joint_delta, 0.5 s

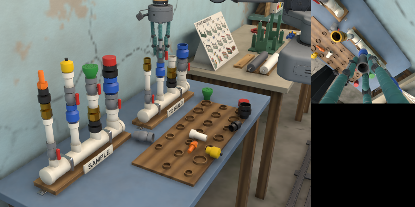R joints 48 -58 78 15 -146 -107 -45, 675 -20 1048, -1 0 -100, 100 0 -1, 35. Torso joints 915. Base. Camera -55 1245 1504, 46 -78 -43, -86 -51 0

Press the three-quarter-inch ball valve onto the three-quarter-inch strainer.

R498503524509480543480465 T501 B500500500
